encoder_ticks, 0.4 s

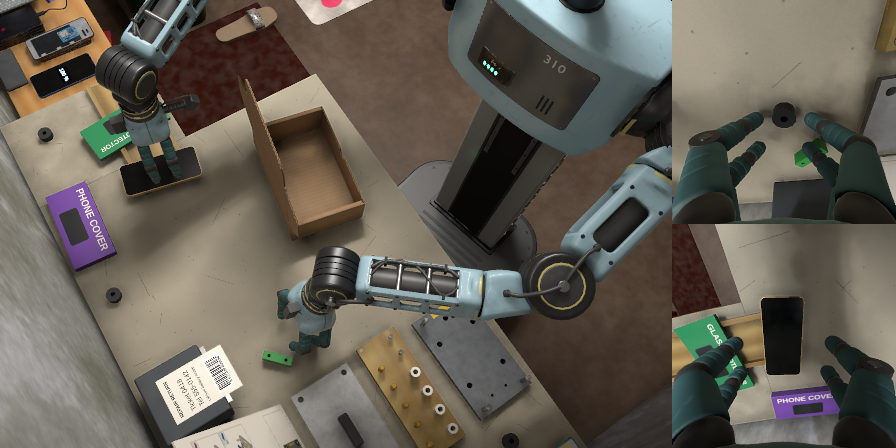R joints 99 55 -114 70 101 -76 -52, 546 -407 97, 0 1 -100, 43 91 1, 84, tips 18 -50 131, 19 51 131, -19 50 131, -19 -50 131. L joints 69 6 -82 61 61 -72 -58, 580 -17 24, 24 -10 -97, 41 91 0, 41, tips 19 29 131, 19 -29 131, -19 -29 131, -19 29 131. Torso joints 703. Base. Camera 767 175 1114, -31 -24 -92, -70 71 5
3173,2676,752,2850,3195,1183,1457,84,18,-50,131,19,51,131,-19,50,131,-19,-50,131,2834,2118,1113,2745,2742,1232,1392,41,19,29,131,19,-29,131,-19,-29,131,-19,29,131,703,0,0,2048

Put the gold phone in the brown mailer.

3073,2632,753,2779,3194,1270,1434,66,18,-40,131,19,38,131,-19,36,131,-19,-35,131,2896,2243,1150,2940,2811,1156,1349,33,19,24,131,19,-25,131,-19,-24,131,-19,24,131,703,0,0,2048
